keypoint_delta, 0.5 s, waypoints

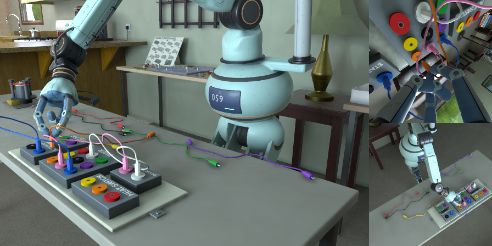R -331 253 778, 0 74 -68, -7 -68 -73, 15, tips 0 29 103, 8 3 145, -9 4 145. Base. Camera 1068, 0 28 96, 100 1 0

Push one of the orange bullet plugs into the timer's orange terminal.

R498512497499489488501510510t500500500i486499492m513498493 B500500500
